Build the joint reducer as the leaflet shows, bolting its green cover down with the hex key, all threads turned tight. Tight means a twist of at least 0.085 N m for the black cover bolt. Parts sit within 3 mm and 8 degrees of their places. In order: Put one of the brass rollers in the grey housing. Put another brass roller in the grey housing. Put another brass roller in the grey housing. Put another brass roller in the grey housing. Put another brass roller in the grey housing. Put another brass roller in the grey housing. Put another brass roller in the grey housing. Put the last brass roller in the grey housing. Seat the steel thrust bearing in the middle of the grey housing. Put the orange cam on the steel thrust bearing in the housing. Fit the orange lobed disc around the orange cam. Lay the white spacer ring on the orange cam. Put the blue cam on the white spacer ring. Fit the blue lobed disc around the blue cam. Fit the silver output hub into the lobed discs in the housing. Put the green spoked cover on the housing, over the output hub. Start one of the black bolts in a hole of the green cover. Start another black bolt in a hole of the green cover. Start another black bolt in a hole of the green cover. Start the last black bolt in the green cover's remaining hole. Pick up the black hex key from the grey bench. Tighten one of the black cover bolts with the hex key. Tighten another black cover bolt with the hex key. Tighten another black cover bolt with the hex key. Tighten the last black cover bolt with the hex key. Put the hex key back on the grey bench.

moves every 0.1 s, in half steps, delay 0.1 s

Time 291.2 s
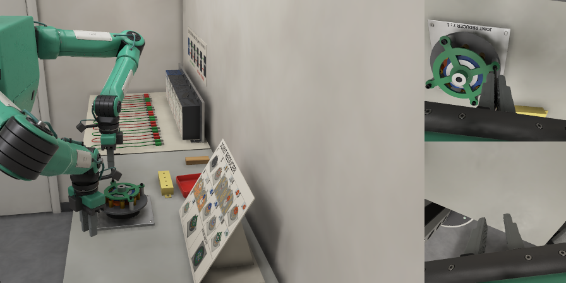C522 R416684537500600500574500433026e411587454 L414675626500600500477500597004e419587712

L500498498500382498500
L500500500500382498500
L500500500500380500500e483536510
L500498500500380500500
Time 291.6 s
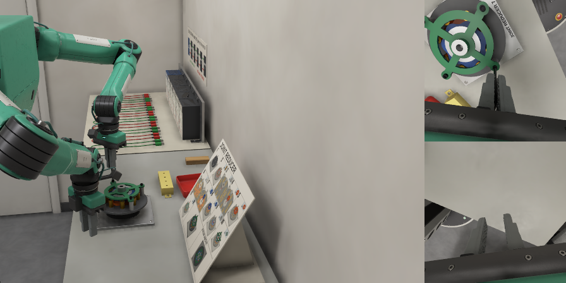C522 R416684537500600500574500433026e411587454 L415675626500600500410500544004e415596715

L502498500500382500500
L500498500500380500500
L500500502500380500500e480534504
L500500502500382500500
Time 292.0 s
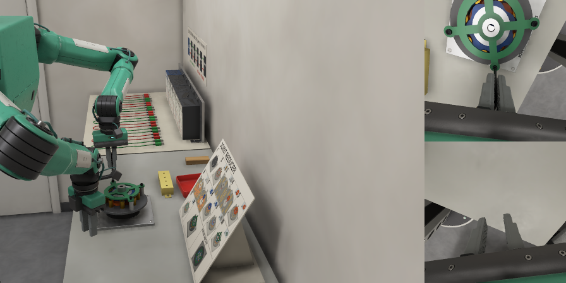C522 R416684537500600500574500433026e411587454 L415675626500600500409500458004e410604717

L500500502502382500500
L498498502502380500500
L498498504500380500500e476534503
L496500504500380500500
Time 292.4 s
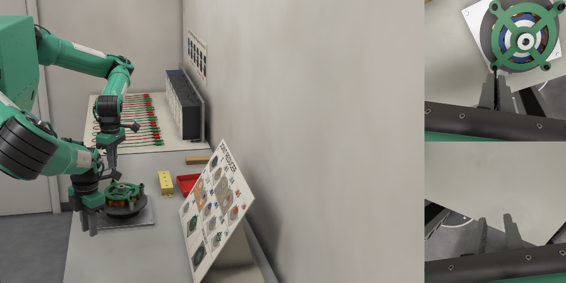C522 R416684537500600500574500433026e411587454 L416675626500600500475500403004e406612718

L496500502500380500500
L496500502502380500500e477538496
L498498502502382500500
L498498502500388500500
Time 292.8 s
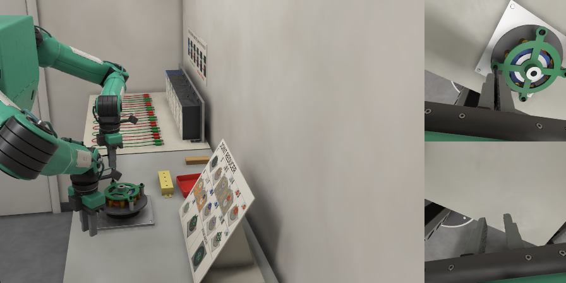C522 R416684537500600500574500433026e411587454 L415675627500600500567500425004e399621718

L496500500500428500500
L496502500500474500500
L498504500
L498506500
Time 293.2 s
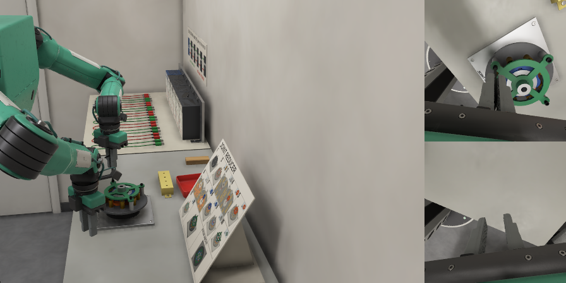C522 R416684537500600500574500433026e411587454 L415675627500600500587500451004e396625718

L498506500
L498504500
L498504500500500500500
hold
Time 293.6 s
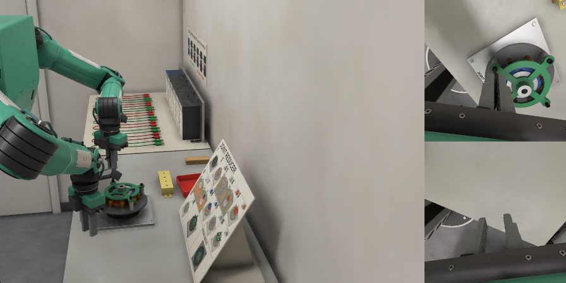C522 R416684537500600500574500433026e411587454 L415677627500600500587500450004e396625718

hold
L498500500500548500500e516478502
L500500500500598500500
L500500498500618500500
L498500498498618498500
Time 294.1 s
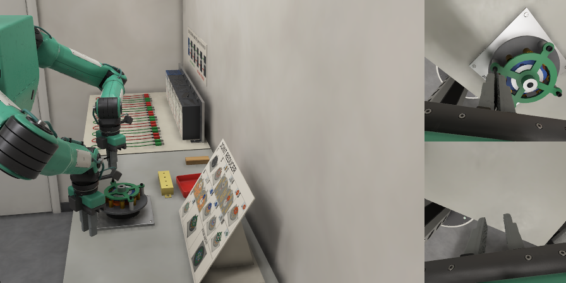C522 R416684537500600500574500433026e411587454 L415677627500600500556500417004e400620718

L498500498498618498500e528458501
L498500498500620500500
L498500498500620500500
L498500498500618500500
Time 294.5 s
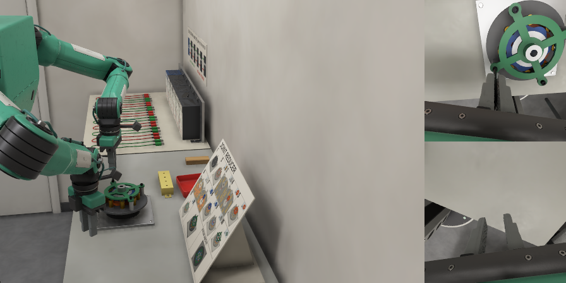C522 R416684537500600500574500433026e411587454 L415677626500600500482500402004e405613718

L496500498498620500500e524460495
L496500498498620500500
L496500500500618500500
L496500500500620498500e523460491
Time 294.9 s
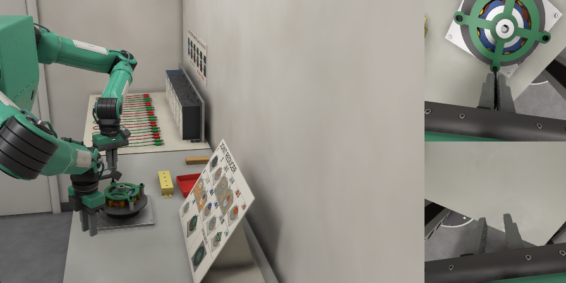C522 R416684537500600500574500433026e411587454 L415677626500600500408500461004e411604716

L496500500500620500500
L496500500500620500500
L496500502500620500500
L496500502498618500500e521456488
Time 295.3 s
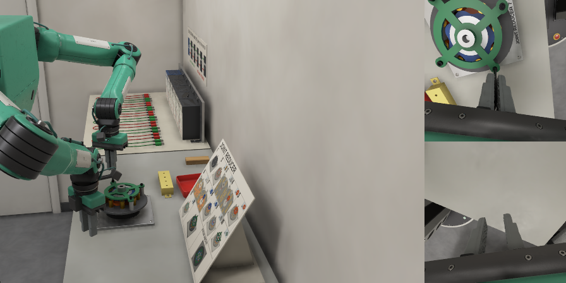C522 R416684537500600500574500433026e411587454 L415677626500600500407500537004e415597715

L496500502500620500500
L496500502500620498500
L498500502500620500500
L498500502500620500500e520456480
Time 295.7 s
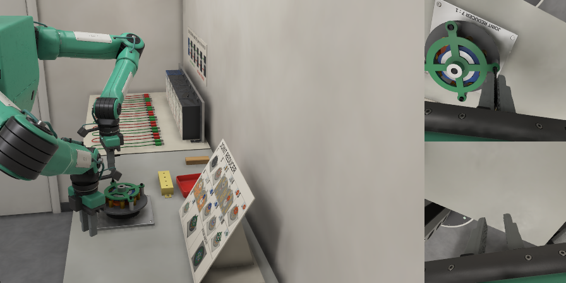C522 R416684537500600500574500433026e411587454 L414677626501600500470500595004e419588712

L498500502500620500500
L498500502500620498500
L500500502500620498500e519454476
L500498502500612500500
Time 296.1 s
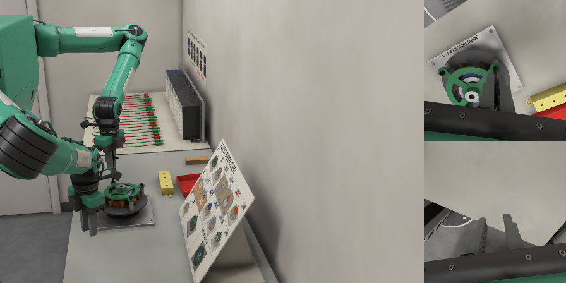C522 R416684537500600500574500433026e411586454 L414677627500600500554500584004e423579708

L500492502500570500500
L498486502500518500500
L496486500500456498500
Re502498502 L496494500500406500500e488530519
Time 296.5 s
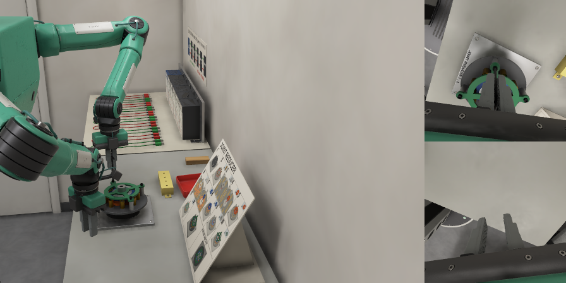C522 R416684537500600500574500433026e411587454 L415676627500600500589500546004e425572705

L496500500500384500500
L498500498500380500500
L498500498500382500500
L498500498500382500500e484540516
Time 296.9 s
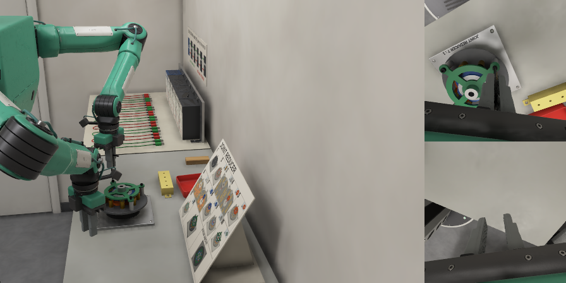C522 R416684537500600500574500433026e411587454 L414675626500600500520500598004e421583711

L498500498500380500500
L498498498500380500500
L500498498500380500500e482540516
L500498500500380498500
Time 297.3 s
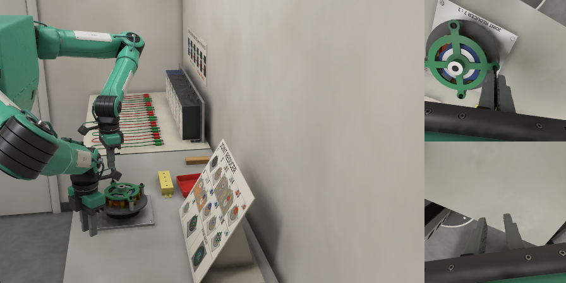C522 R416684537500600500574500433026e411586454 L414675626500600500446500584004e418589713

L500500500500380498500
L500500500500380500500e481538510
L500500500500380500500
L500498500500380500500
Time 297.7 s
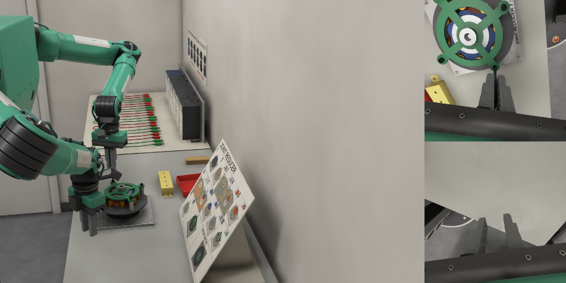C522 R416684537500600500574500433026e411587454 L415675626500600500401500512004e414598716

L500498500500380500500e481536506
L500500502502380500500
L500500504502382500500
L498500502500382500500e478536504
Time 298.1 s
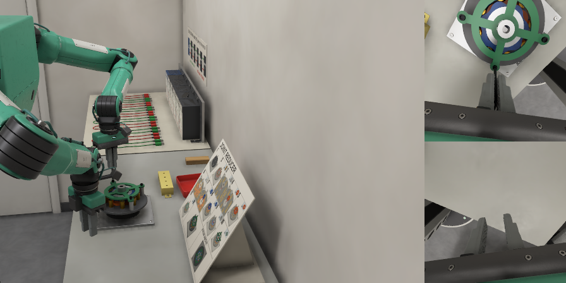C522 R416684537500600500574500433026e411587454 L415675626500600500435500424004e408608717

L498498502500380500500
L498498502500380500500
L496500504500378500500e474536503
L496500502500380500500
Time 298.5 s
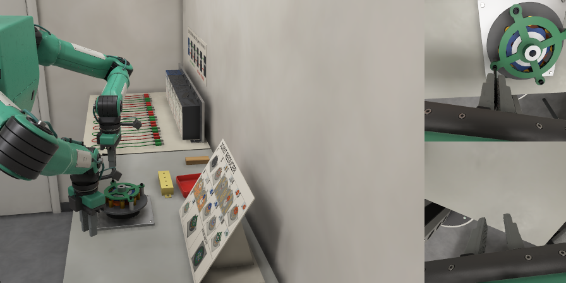C522 R416684537500600500574500433026e411587454 L416675626500600500507500400004e404614718

L496498502500380500500
L496498502502388500500e479534496
L498500502502430500500
L498502500500474500500
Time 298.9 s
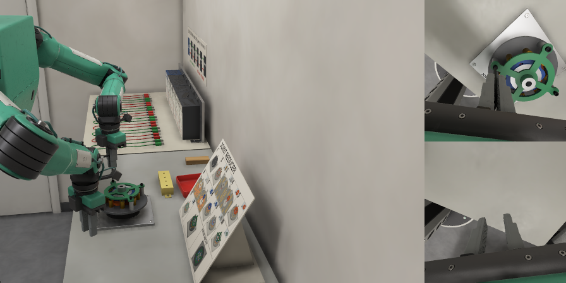C522 R416684537500600500574500433026e411587454 L415675627500600500581500441004e398622718

L498504500
L498506500
L498506500
L498504500
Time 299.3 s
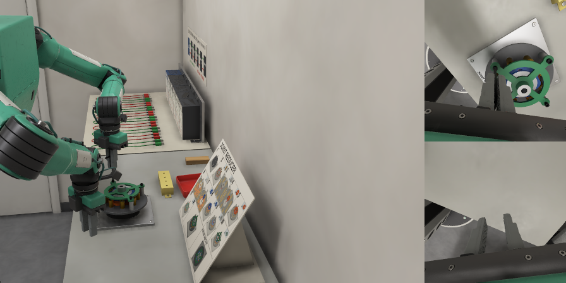C522 R416684537500600500574500433026e411587454 L415676627500600500587500451004e398623718

L498502500
hold
hold
L498500500500548500500
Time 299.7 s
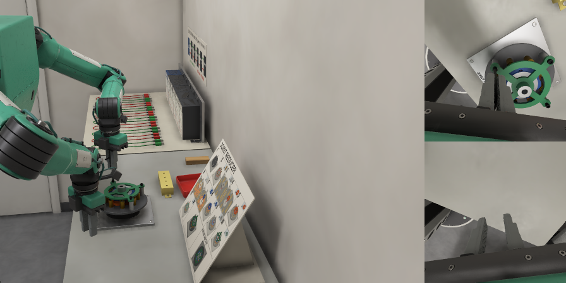C522 R416684537500600500574500433026e411587454 L415677627500600500587500451004e397623718

L500500498500598500500
L500500498500618500500e530458501
L500500498500618500500
L498500498498620500500
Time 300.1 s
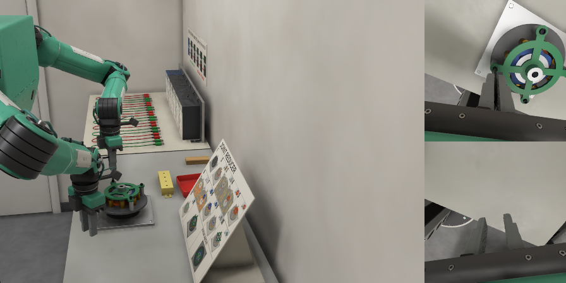C522 R416684537500600500574500433026e412586454 L416677626500600500527500404004e403616718

L498500498498620500500e526460499
L498500498498618498500
L496500498500620498500
L496500498500620500500
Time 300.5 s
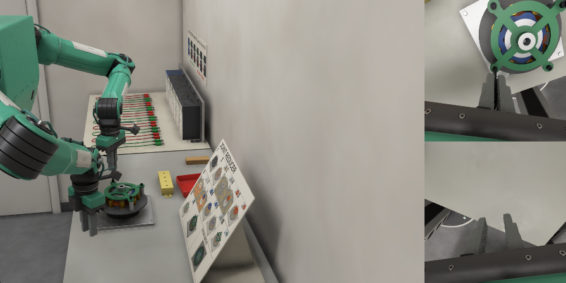C522 R416684537500600500574500433026e411587454 L415677626500600500451500413004e407610718

L496500498500618500500e525460491
L496500500498618500500
L496500500498620500500
L496500500500620500500e523462487
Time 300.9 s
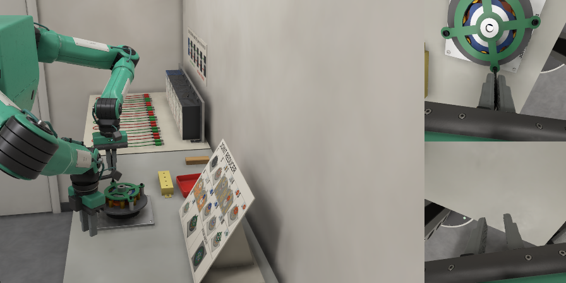C522 R416684537500600500574500433026e411586454 L415677626500600500402500482004e412602716

L496500500500620500500
L496500500500620500500e524456483
L496500502500620500500
L496500502500620498500
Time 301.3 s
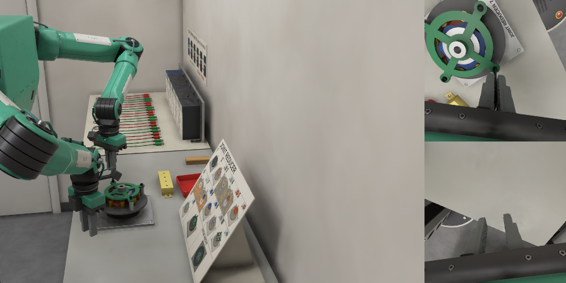C522 R416684537500600500574500433026e411587454 L415677626500600500424500565004e417593714

L496500502498620500500
L498500502500618500500e522454479
L498500502500620500500
L498500502500620498500
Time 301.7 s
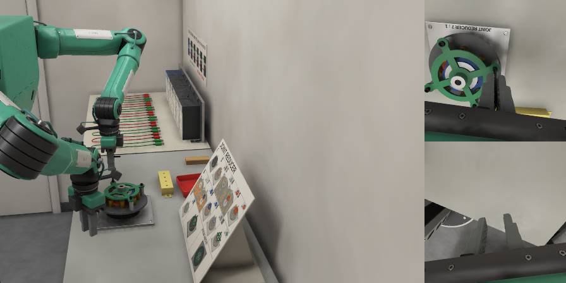C522 R416684537500600500574500433026e411587454 L414677626500600500501500600004e421584710

L498500502500620498500
L500500502500620500500e509480487
L500498502500612500500
L500492502498570500500
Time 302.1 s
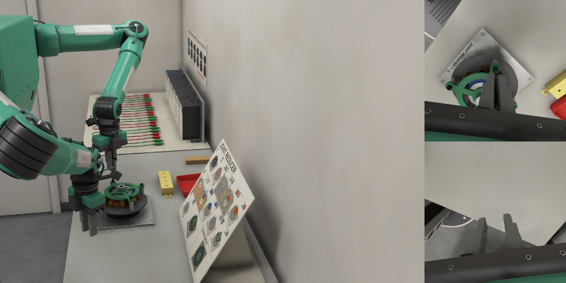C522 R416684537500600500574500433026e411586454 L415677627500600500578500562004e424576706

L498486502500518500500
L496486500500456498500
L496494498500408498500
L496500500500384500500
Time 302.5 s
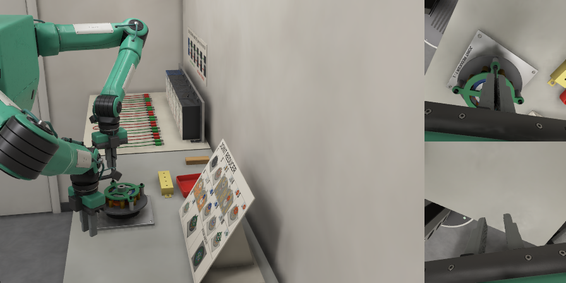C522 R416684537500600500574500433026e411586454 L414675627500600500576500565004e424575707

L498500500500380500500
L498500498500382500500e485540514
L498500498500382500500
L498498498500380500500
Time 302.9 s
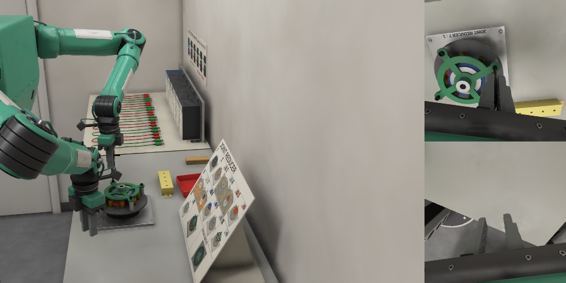C522 R416684537500600500574500433026e411587454 L414675626500600500487500599004e419587712

L498498498500382500500
L500500498500380500500e483538512
L500500500500380500500
L500498500500382500500
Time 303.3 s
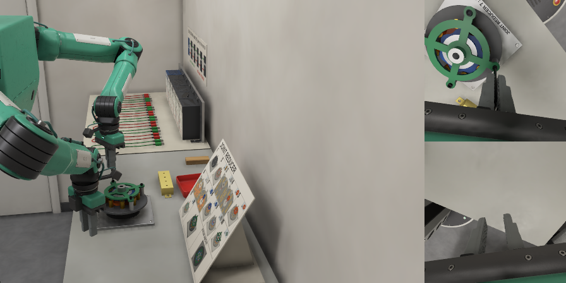C522 R416684537500600500574500433026e411587454 L415675626500600500422500562004e416594714

L500498500500380500500
L500500500500382500500e481536506
L500500500502380500500
L500498502502380500500
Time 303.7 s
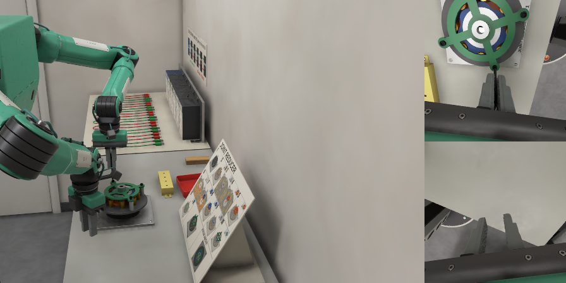C522 R416684537500600500574500433026e411586454 L415675626500600500402500479004e411602717

L500498502500382498500e478536504
L500500502500382498500
L498500502500380500500
L498500504500380500500e478534502
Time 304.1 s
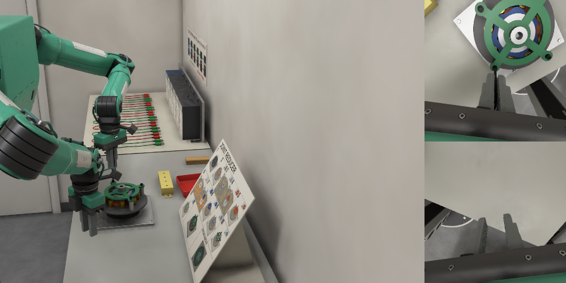C522 R416684537500600500574500433026e411587454 L415675626500600500454500411004e407610718

L498498504502380500500
L498498502500380500500
L496500502500380500500
L496500502500380500500e475536495
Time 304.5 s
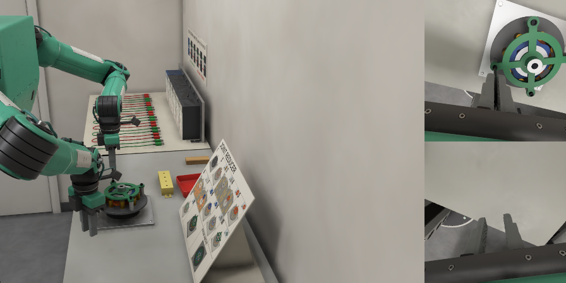C522 R416684537500600500574500433026e411587454 L415675627500600500549500413004e400620718

L496498502500388500500
L496500500500430500500
L498502500500474500500
L500504500
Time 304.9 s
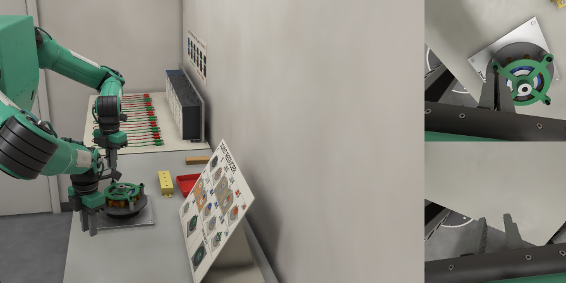C522 R416684537500600500574500433026e411586454 L415676627501600500587499450004e396625718

L498506500
L496506500500500500500
L496504500
L498502500
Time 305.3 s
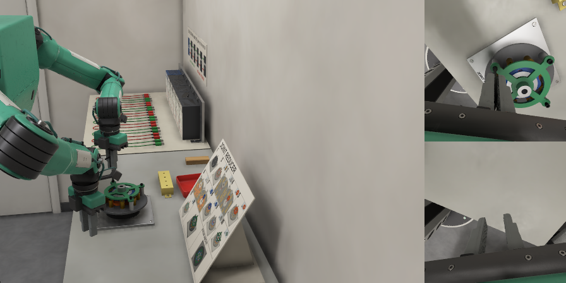C522 R416684537500600500574500433026e411586454 L415677627501600500587499451004e396626718

L498500500
hold
hold
L498500500500548500500
L500500498500598500500e528464503
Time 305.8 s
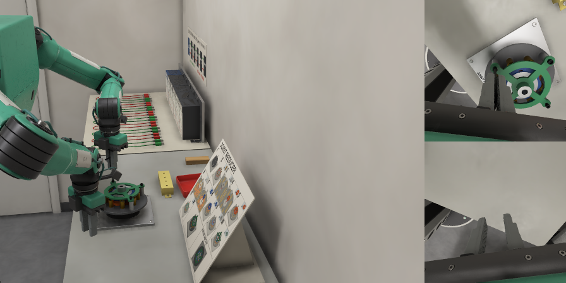C522 R416684537500600500574500433026e411586454 L415677627500600500585500448004e396626718

L500500498500618500500
L500500498500618500500
L498500498498620500500
L498500498498620500500e528458499
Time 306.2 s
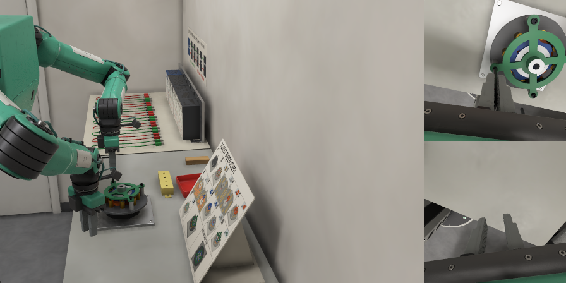C522 R416684537500600500574500433026e411587454 L416677626500600500516500401004e402618718

L498500498500620498500
L496500498500620498500
L496500498500620500500
L496500498500618500500e525460493
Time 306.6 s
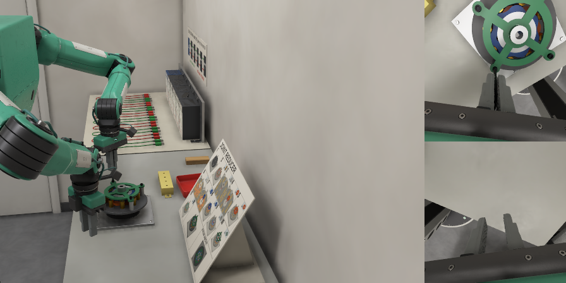C522 R416684537500600500574500433026e411587454 L415677626501600500433501426004e407610717

L496500498498618500500
L496500500498620500500
L496500500500620500500e525458489
L496500500500620500500
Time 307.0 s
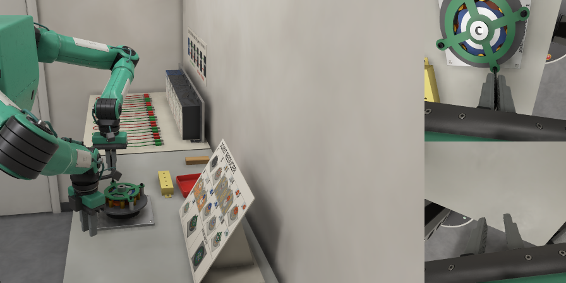C522 R416684537500600500574500433026e411587454 L415677626501600500401501515004e413599715

L496500500500620500500
L496500500500620500500
L496500502500618500500e521458488
L496500502498620500500
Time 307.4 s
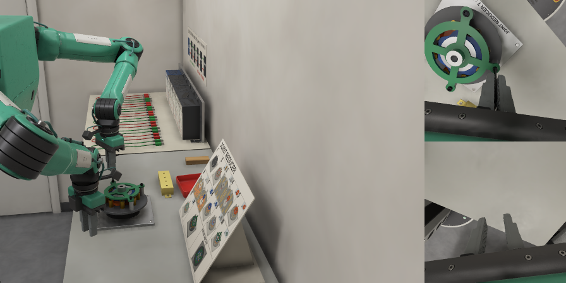C522 R416684537500600500574500433026e411587454 L414677626500600500448500586004e418591713

L496500502498622500500e520452484
L498500502500620500500
L498500502500618500500
L498500502500620498500
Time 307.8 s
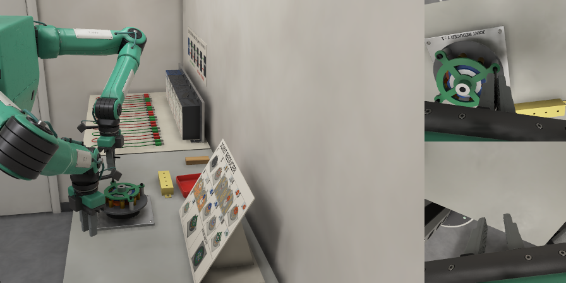C522 R416684537500600500574500433026e411587454 L414677626500600500534500594004e422581709

L498500502500620498500e521452472
L500498502500612500500
L500492502500570500500
L498486500500518500500
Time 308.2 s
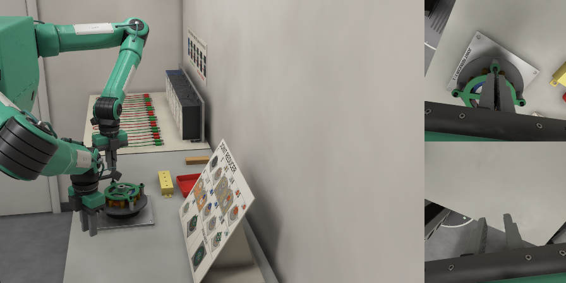C522 R416684537500600500574500433026e411587454 L415677627500600500587500549004e425574705

L496486500500456498500
L496494500500406500500
L496500500500384500500
L498500500500382500500e482544522
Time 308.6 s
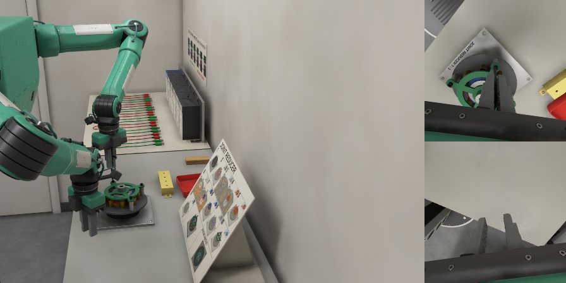C522 R416684537500600500574500433026e411587454 L414675627500600500560500580004e423576707

L498500498500380500500
L498498496500380500500e484540518
L498500498500380500500
L500498498500380498500
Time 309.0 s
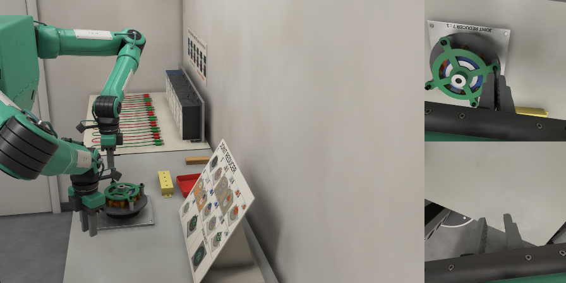C522 R416684537500600500574500433026e411587454 L414675626500600500466500594004e419587712

L500498498500380500500e483538510
L500500500500380500500
L500500500500380500500
L500500500500382500500
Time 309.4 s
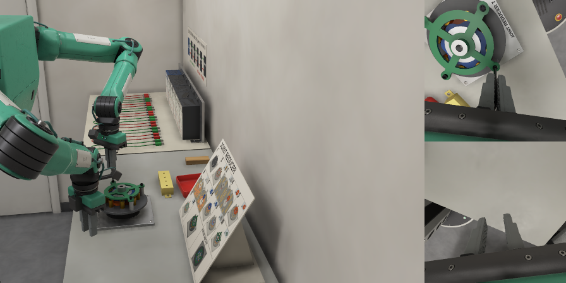C522 R416684537500600500574500433026e411586454 L415676626500600500410500543004e416594714

L500498500502382500500e484536504
L500498502502380500500
L500500500500380498500
L500500502500380498500e479536506
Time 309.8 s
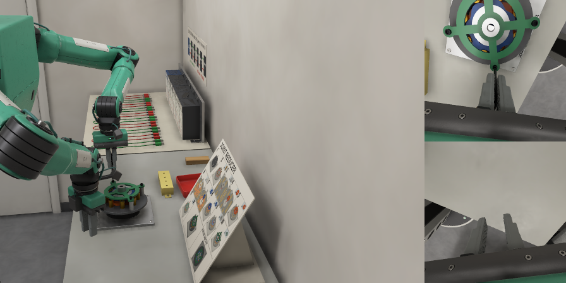C522 R416684537500600500574500433026e411587454 L415675626500600500409500459004e412602716

L498498502500378500500
L498498502500382500500
L498500504500382500500e476536505
L498500504500380500500
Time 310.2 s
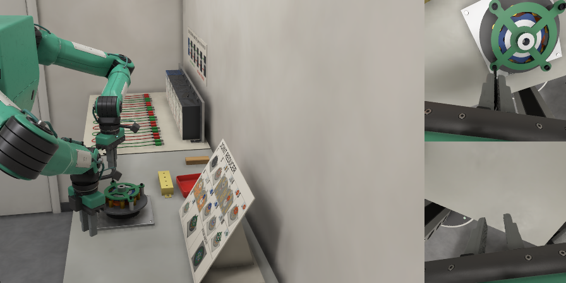C522 R416684537500600500574500433026e411587454 L415675626500600500485500401004e405612718

L498498502500380500500
L496498502502380500500e478536498
L496500502502380500500
L496500502500390500500
